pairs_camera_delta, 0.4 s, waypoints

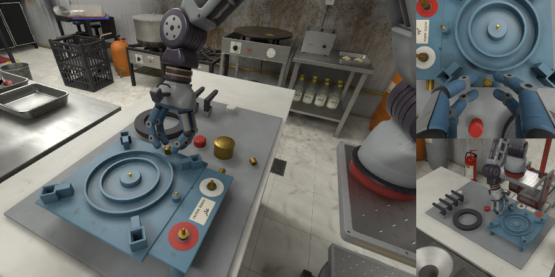R -93 12 533, -17 94 29, -92 -26 29, 27, tips 18 -22 146, 18 21 146, -18 22 146, -18 -22 146. Base. Camera 417, 4 -80 -59

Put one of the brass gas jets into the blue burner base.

position x=-1 y=+5 z=+7 rotation rx=+18.6 ry=+5.2 rz=-5.2 grip=+1 thumb thumb_x=+0 thumb_y=+1 thumb_z=+0 index index_x=+0 index_y=+0 index_z=+0 middle middle_x=+0 middle_y=+0 middle_z=+0 ring ring_x=+0 ring_y=+0 ring_z=+0 | base forward=+0 left=+0 turn_left=+0.0
